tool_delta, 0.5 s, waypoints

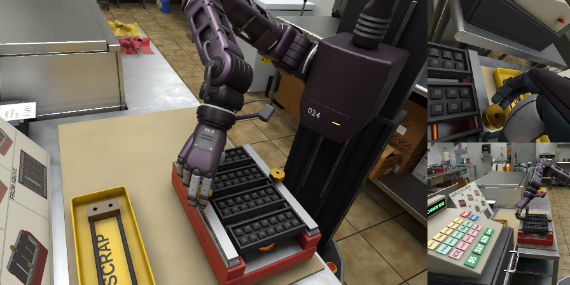R 25 368 351, 0 100 0, -33 0 -94, 38, tips 13 14 105, 20 65 105, 6 65 106, -8 34 55, -18 33 50. Base. Camera 484, 7 60 80, 99 -11 0

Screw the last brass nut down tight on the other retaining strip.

R498501500500500389501t500500500i499501500m500500500r500500500l500500500 B500500500
